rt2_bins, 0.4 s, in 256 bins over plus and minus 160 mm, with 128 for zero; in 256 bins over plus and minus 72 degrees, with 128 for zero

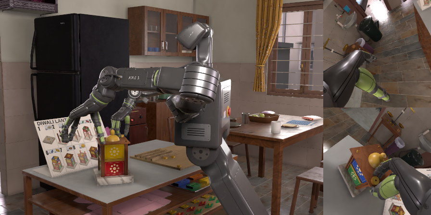R 482 -254 209, -1 0 -100, 40 92 -1, 31, tips 15 23 124, 24 70 126, 6 70 125, -10 40 66, -21 39 59. L 313 399 326, 1 0 -100, -100 0 -1, 96, tips 15 12 123, 21 -106 124, 4 -106 125, -13 -107 122, -28 -104 102. Base. Camera -273 1419 574, 31 -94 -12, -95 -31 1

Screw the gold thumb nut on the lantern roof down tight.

0 128 128 128 128 128 211 172 128 128 128 128 128 128 128 128 128 128 128 128 128 128 128 129 128 128 128 128 128 0 128 128 128 128 128 128 128 128 128 128 128 128 128 128 128 128 128 128
